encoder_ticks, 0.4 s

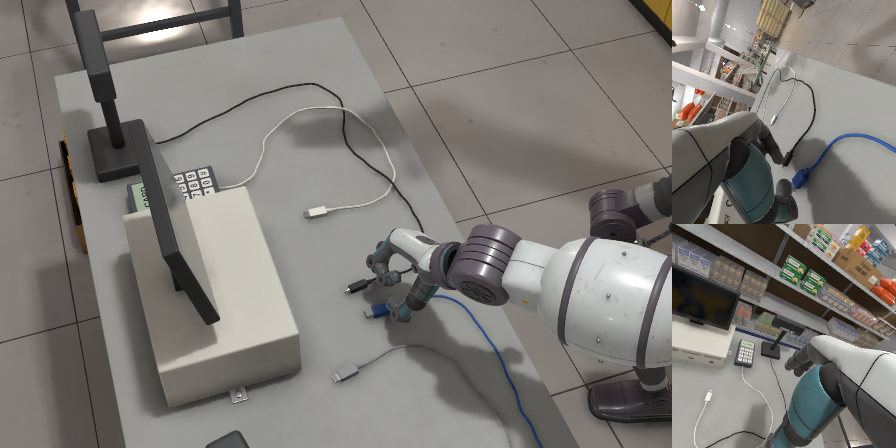R joints 147 17 -80 100 79 -98 81, 682 127 367, 0 0 -100, 100 0 0, 119, tips 21 -14 152, 30 130 154, 6 130 155. L joints 80 96 -57 120 103 -31 -60, 632 460 41, 48 15 -86, -40 91 -7, 13, tips 24 -34 133, 26 -82 135, 8 -54 93. Torso joints 334. Camera 625 1269 1152, 6 -65 -76, -100 -8 -1
3726,2247,1137,3186,2943,934,2966,119,21,-14,152,30,130,154,6,130,155,2962,3144,1402,3410,3224,1696,1364,13,24,-34,133,26,-82,135,8,-54,93,334

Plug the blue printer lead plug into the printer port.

3726,2247,1137,3186,2943,934,2966,119,21,-14,152,30,130,154,6,130,155,2953,3141,1393,3407,3222,1712,1355,14,24,-34,134,26,-83,135,8,-54,93,334
